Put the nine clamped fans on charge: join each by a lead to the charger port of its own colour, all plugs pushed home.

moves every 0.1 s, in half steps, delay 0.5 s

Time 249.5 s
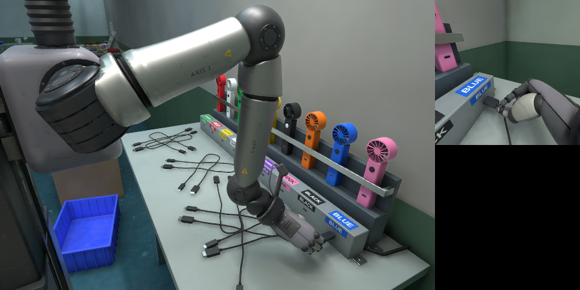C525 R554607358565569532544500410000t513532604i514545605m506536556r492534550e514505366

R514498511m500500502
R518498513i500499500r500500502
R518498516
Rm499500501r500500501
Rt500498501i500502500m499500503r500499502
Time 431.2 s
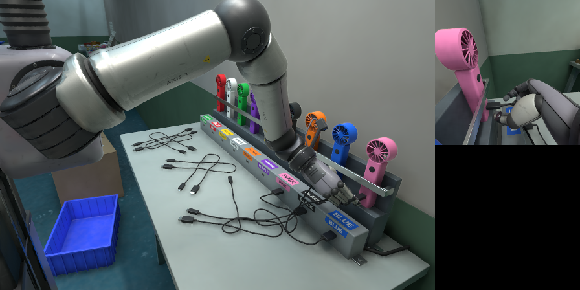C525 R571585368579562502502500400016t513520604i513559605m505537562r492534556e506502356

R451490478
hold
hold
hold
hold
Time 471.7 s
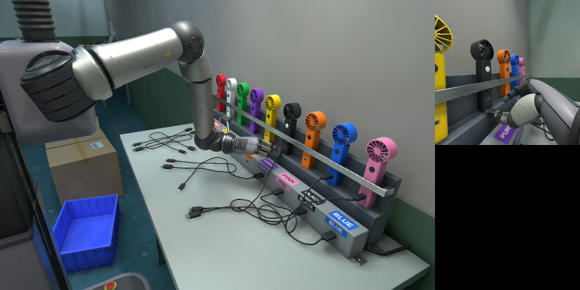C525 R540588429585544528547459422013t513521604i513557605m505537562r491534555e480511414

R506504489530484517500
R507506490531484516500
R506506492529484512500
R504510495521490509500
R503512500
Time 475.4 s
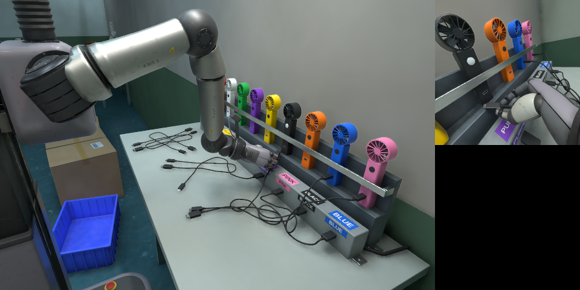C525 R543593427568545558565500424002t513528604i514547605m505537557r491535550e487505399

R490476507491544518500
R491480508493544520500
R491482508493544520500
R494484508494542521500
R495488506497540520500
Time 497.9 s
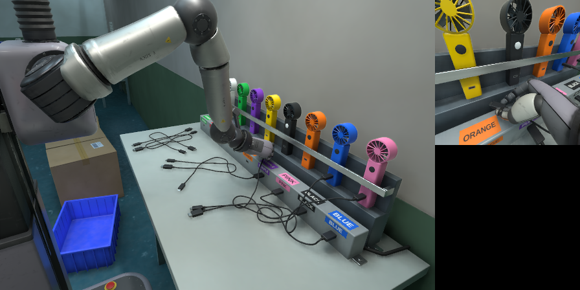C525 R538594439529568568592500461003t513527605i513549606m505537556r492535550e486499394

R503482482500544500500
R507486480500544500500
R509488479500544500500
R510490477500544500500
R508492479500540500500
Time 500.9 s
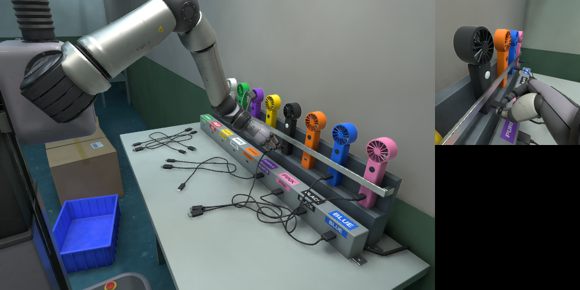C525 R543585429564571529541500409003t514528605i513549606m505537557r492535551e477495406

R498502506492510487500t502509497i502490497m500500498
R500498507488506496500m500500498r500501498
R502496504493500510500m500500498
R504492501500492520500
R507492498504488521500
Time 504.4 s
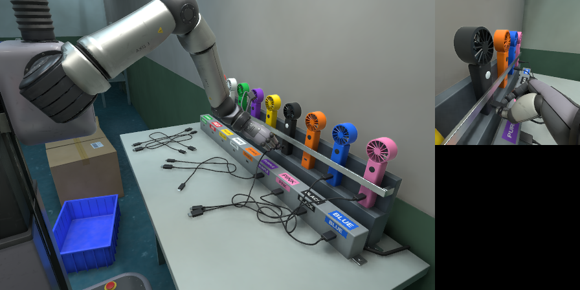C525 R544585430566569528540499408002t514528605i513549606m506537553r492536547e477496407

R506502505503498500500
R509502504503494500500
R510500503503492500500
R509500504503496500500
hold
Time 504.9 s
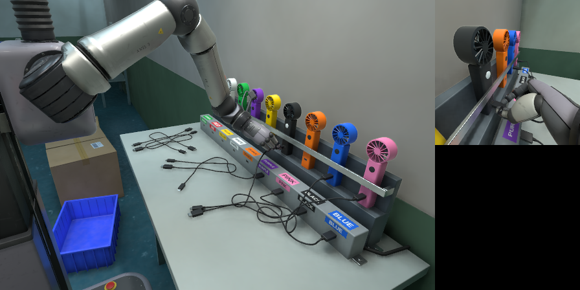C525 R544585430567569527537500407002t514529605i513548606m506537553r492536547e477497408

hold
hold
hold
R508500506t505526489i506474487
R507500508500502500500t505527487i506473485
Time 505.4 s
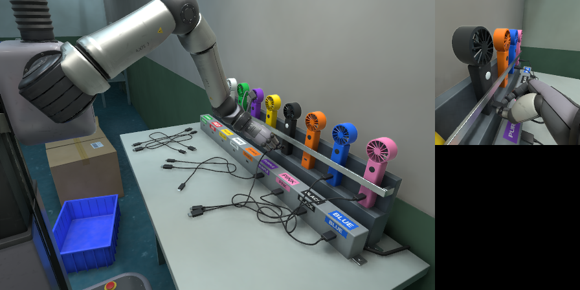C525 R544585430566569530540502408002t513529604i513549606m506537553r492536547e478496407

R508500509498504499500
R509500512496506499500t505527487i506472485
hold
R510500510494500498500
R513500510497494498500
R514500508498492499500
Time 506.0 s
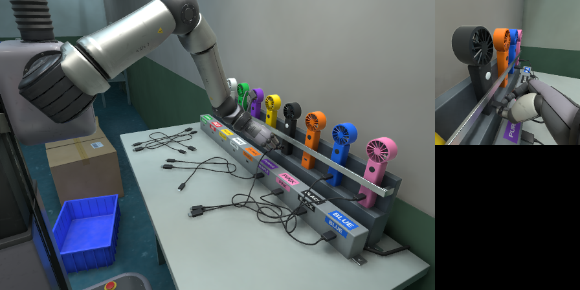C525 R544585430566569530539502408001t513529604i513549606m506537553r492536547e478496407

R514502508502494501500
R514502508503498502500
R513502510
hold
R510502510501500498500
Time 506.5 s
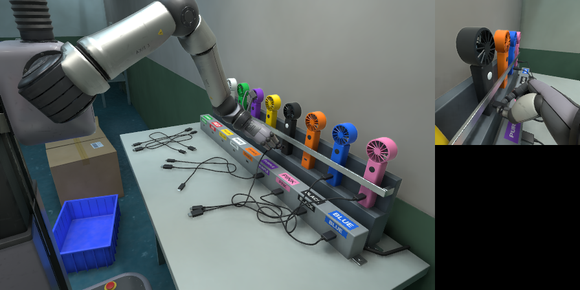C525 R544585430567569527538499408001t513530604i513549606m506537553r492536547e477497408

hold
hold
hold
R512502511t507528487i507470484
R513504512501500498500t507528486i507470483
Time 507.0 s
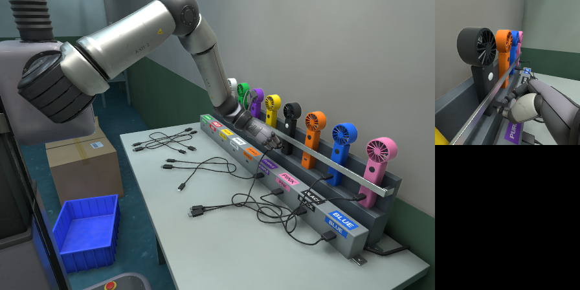C525 R545585430566570528539500408001t513530604i513549606m506537553r492536547e478497407

R514504511
R514504511503498500500
hold
R513502512
hold
hold
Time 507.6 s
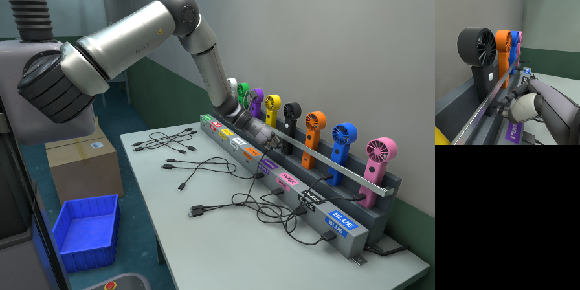C525 R545585431567569528539500408000t513530604i513549606m506537553r492536547e478497407

hold
hold
hold
R508500509
R505500506t507521491i505475488
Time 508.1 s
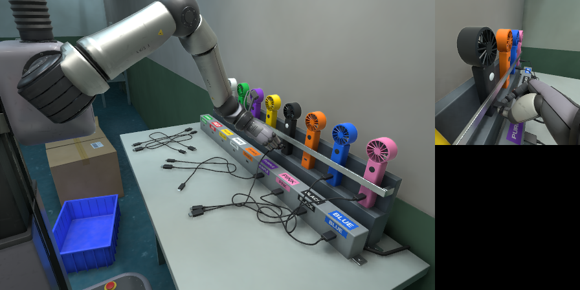C525 R545585431566569529539501408000t512531604i513550606m506537553r492536547e478497407

R500500503t502507498i501491497
R498500499t500499500i500501500
Rt500498500i500502500
R498498499t500497500i500503500
R496496499t500496500i499503500
R491492498t500491500i499507499m500501503r500499504
R482482494t501493500i500505499m500499504r500498505
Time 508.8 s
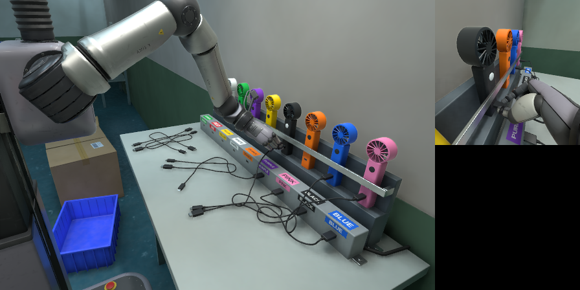C525 R545585431566569530540501408002t512530604i513551606m506537553r492536547e478496407

R473474489t500497500i500502499m500499507r500498506
R471476485498488503500t500496500i500504500r500499505
R472482484495476506500m500500505
R470486480490456513500m500500502r500500502
R465488476488442516500i500501500m500500502
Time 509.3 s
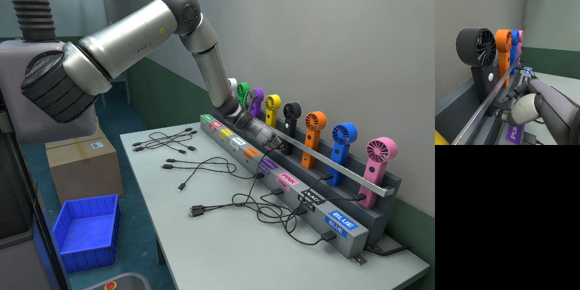C525 R544584430566569530540501408013t512522604i512558605m506537555r492535550e477495406

R459488474486432519500
R456490472484428518500
R455492473484426515500
R455496473484426511500
R458498473487424508500
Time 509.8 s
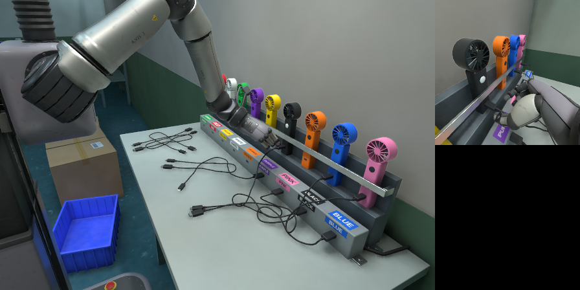C525 R538580427555573539558500419018t512518604i512561605m506536561r492534555e474486400

R459502471486424505500
R460508470488424503500
R460512470489424502500
R463516469492422501500
R464520468493422500500
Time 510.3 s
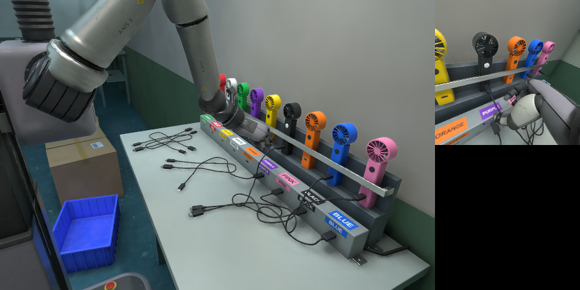C525 R528580421522583551591501459018t512518604i512561605m506536562r492534555e475479382

R465524466497422498500
R465526466498422499500
R465528466501424498500
R465528466500424500500
R465528466503424502500
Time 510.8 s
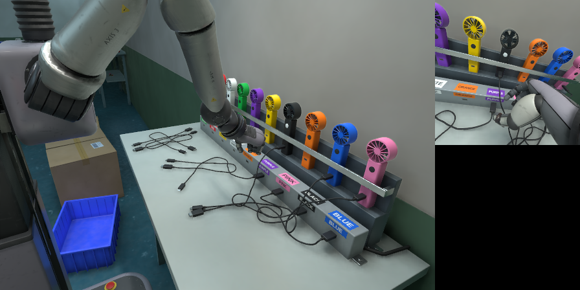C525 R520582415492587549599501514018t512518604i512561605m506536562r492534555e477484354

R467528467505422504500
R467528467505424506500
R467530465506424509500
R464528468506424512500
R465530471506424515500
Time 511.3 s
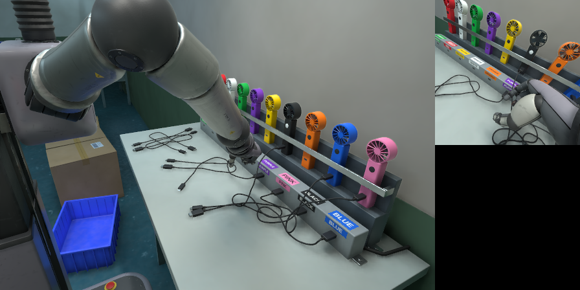C525 R512588407468587537577501564018t512518604i512561605m506536562r492534555e475508325

R465534476507424518500
R467538477506424519500
R467544480503426520500
R466548482502428521500
R469546484497434520500
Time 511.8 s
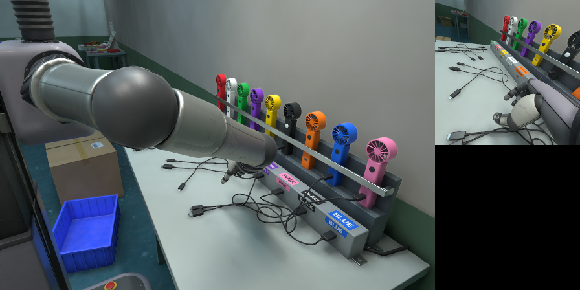C525 R504595399447583517531501595018t512518604i512561605m506536562r492534555e478522324

R474542488496444519500
R480532493495458514500
R485524496497470510500
R490512497498482506500
hold
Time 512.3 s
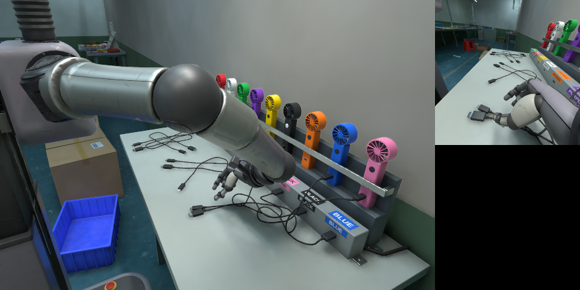C525 R497604393434574486479500598018t512518604i512561605m506536562r492534555e490525342

hold
hold
R490498493502502494500
R480498487504504488500
R466498479509504479500
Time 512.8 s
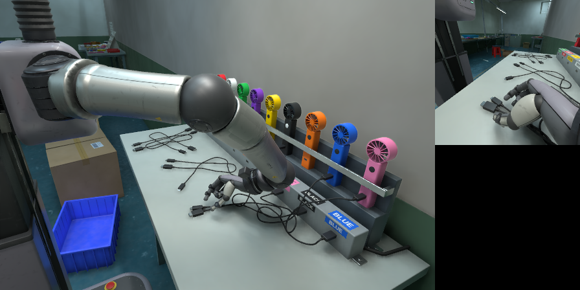C525 R495609392433568470458499591018t512518604i512561605m506536562r492534555e494529352

R456500479511502473500
R453504479513500472500
R455508483511500476500
R464514488508500483500
R476516492506500489500
R487516498
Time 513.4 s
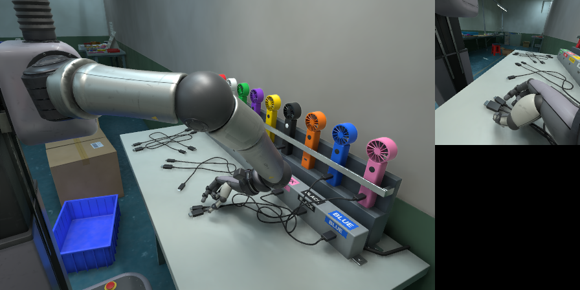C525 R491609389438574473459500591018t512518604i512561605m506536562r492534555e491525344

R494512501
R498508506
R500504513
R504502515496500505500
R510500517494500511500
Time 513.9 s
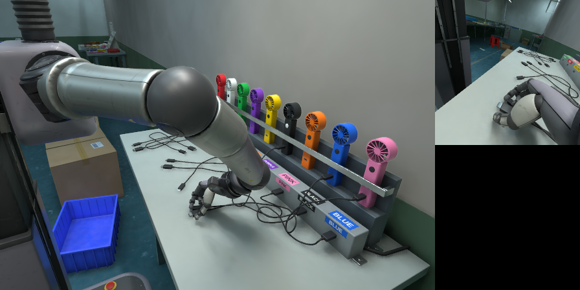C525 R484612386450584478459499591018t512518604i512561605m506536562r492534555e486524335

R514502515490500520500
R519502512488500526500
R520500510487500528500
R518498506488500526500
R511496506493500520500
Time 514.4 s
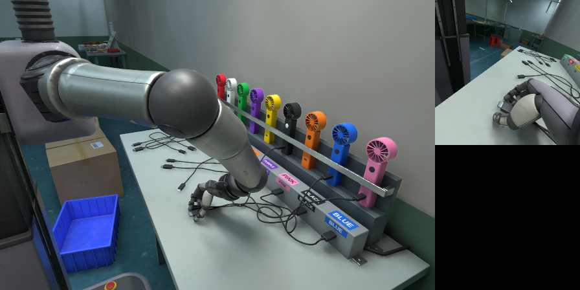C525 R484613388449583478459499591018t512518604i512561605m506536562r492534555e488525338

hold
hold
hold
hold
R500500503498498499500i500499500
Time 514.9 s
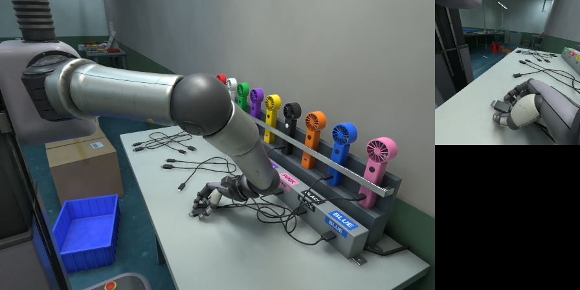C525 R488613390435570471459500591018t512518604i512561605m506536562r492534555e493529348

hold
R502500504498496499500
R500500503498496499500t500502500i500498500
R500504503t501504500i501495500
R499506502t501509499i501490498m500500498r500500498
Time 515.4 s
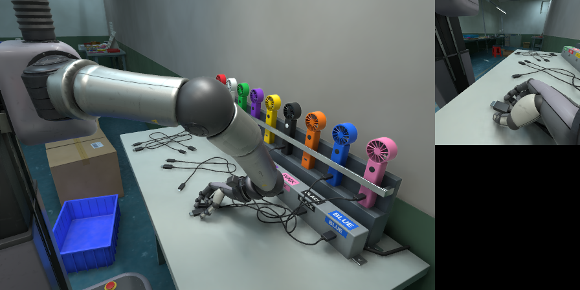C525 R488613390433568471459499591018t512518604i512561605m506536562r492534555e493530349

R499508502t501514497i502485496m500500497
R500508500t501516496i502485495r500500497
Rt501513496i501487496m500500497
Rm500500497r500500498
Rr500500498
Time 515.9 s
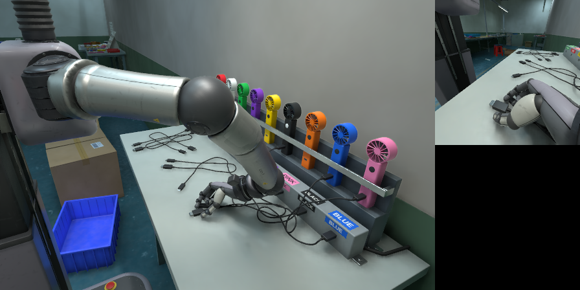C525 R489613390434568468457500590014t513520604i513558605m506536562r492534555e494530351

Rt501513496i502487496m500500497r500500498
R498502499r500500498
R498500499
R498494499m500500498r500501498
R498490499
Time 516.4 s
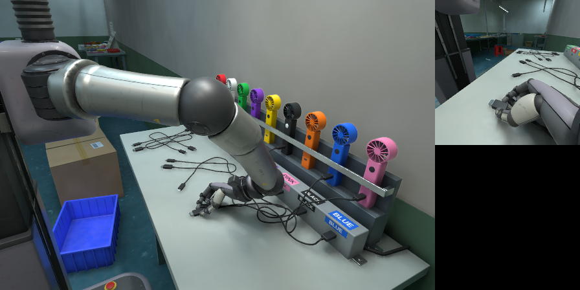C525 R489614390434568469457500590005t513527603i514552604m506536557r492534551e494531351

R498482499
R497476500t501508498i500491497m500501499r500501498
R499480502t500503500i499496499
R497488500r500501499
Rt501505499
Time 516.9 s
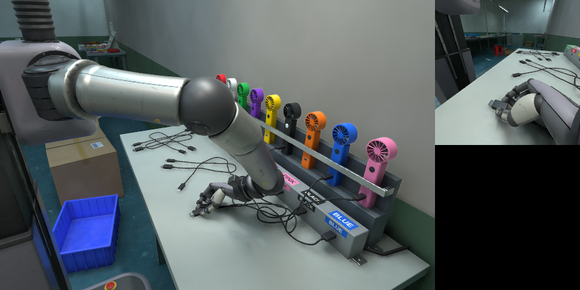C525 R489613390434568468457500590005t513527603i515552605m506536554r492535549e494530351

Rt501507498i501494498
R499498502
hold
hold
hold
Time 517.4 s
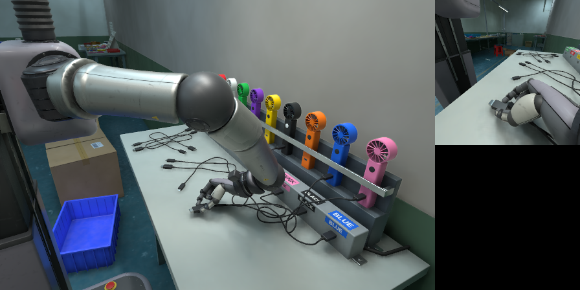C525 R489610390434568468457500590007t513525604i513553605m506537553r492536547e493528349

hold
R499498502
hold
hold
R499506502
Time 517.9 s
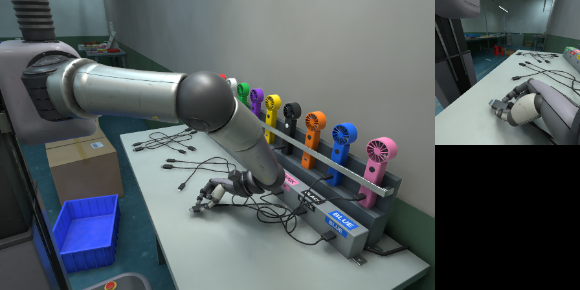C525 R489610390434568468457500590006t513526604i513552605m506537553r492536547e493528349

R499512502
R499516502
R499514502t500505499i500495499
R499512502t500502500i500498500
R497508500t500499500i500501500
R499506502t500498500i500503500
Rt500502499i499501500m499499509r500498508
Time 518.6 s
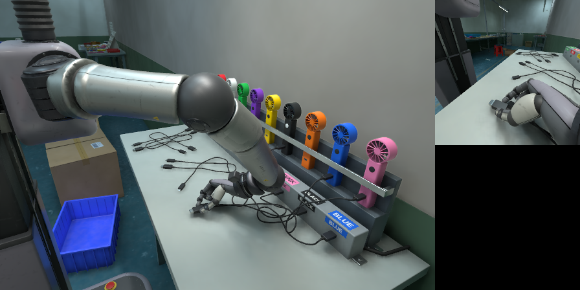C525 R489612390434568468457500590006t513526604i513552605m506537553r492536547e494529350

R499506502t501508499i500497500m499499508
R499506502t501512497i501492498m500500504r500499504
R497506500t501514496i502488496m500500498r500500498
Rt500515495i502487495
R497502500t500516495i502486495m500500497r500500498
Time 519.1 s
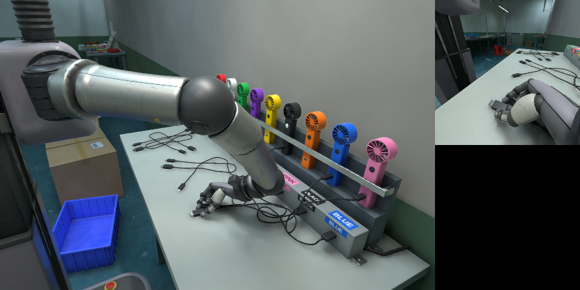C525 R489613390434568468457500590009t513524604i514553604m506537555r492535548e494530351

R497498500r500500498
R497494500m500500497r500500498
R497488500r500501498
R497480500t500513496i501488496m500500498r500501498
R497474500t500508498i500493498m500501498
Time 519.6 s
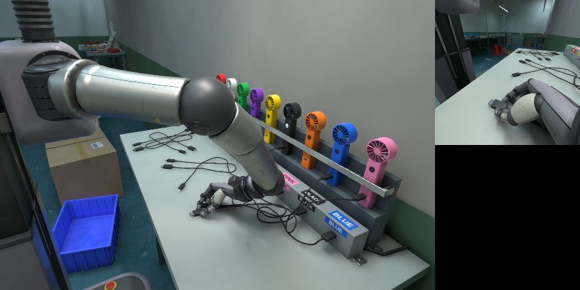C525 R489614390434569469457500590005t514526604i514551604m505536557r492534551e494530351

Rt500506498i500494498m500501499r500501499
R497488500
hold
hold
hold
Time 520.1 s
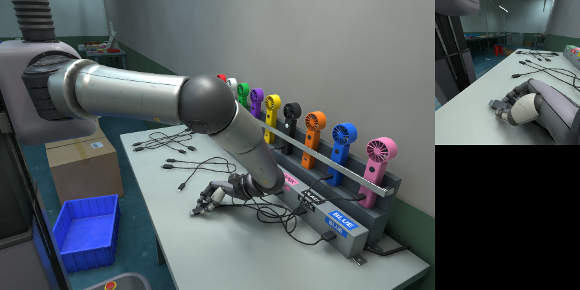C525 R489611390434568468457500590005t513526604i513552605m505537554r492535548e494529350

R501490506501512496500
R504480511503524492500
R508468519505544484500
R509460527506558479500e454476408
R510460533504568478500
R512464537503572480500
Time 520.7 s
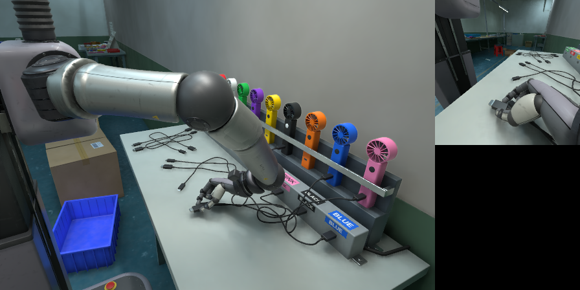C525 R489610390434568468457500590006t512526604i513552605m505537553r492536547e493527349

R513472540500574480500
R513478542497574480500
R512484544496574482500
R512488547496574485500
R512494547496574489500
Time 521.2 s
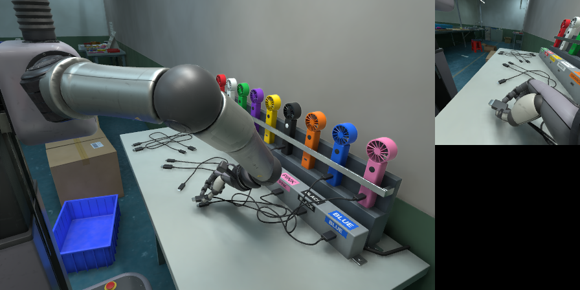C525 R491604396436577494492501600006t512526604i513552605m505537553r492536547e485523332

R514496548496576492500
R514496548496576492500
R515498546496576495500t501507498i501493498
R515498546496576495500
R513500545497578498500
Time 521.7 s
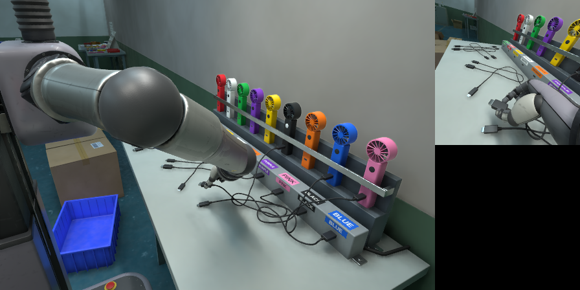C525 R494600405452585523544501590006t512526604i513552605m505537553r492536547e476520322

R512500547500578497500e543468615
R512500547501576498500t501509498i501491498e539492605
R512500547503576500500t502511497i502490497
R512500547506576499500t502512497i502488496
R512502547508576499500t502514496i503486495
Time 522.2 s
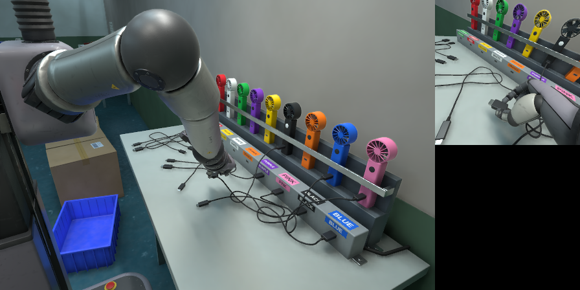C525 R498600416473587541585501553006t512526604i513552605m505537553r492536547e485504341

R514504548510576497500t502515495i503485494
R516506545512576497500i502485494
R519508544514574495500m500501499
R521510541515574494500t501510497i500490497r500501499
R525512539516574489500t501506499i501494499
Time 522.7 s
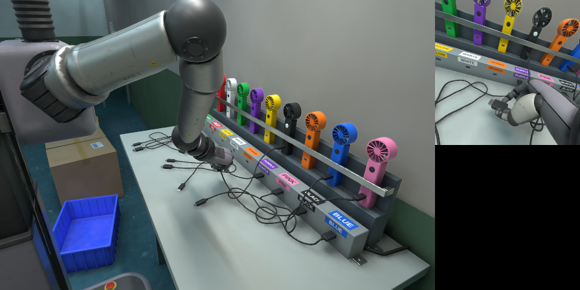C525 R502600426499586551600501500005t513526604i513552605m505537553r492536547e492505363

R528516536515574486500
R529518532516570485500i501493498m500500501r500500501
R528518526515564484500r500499501
R524514521512554484500
R518512516508542486500
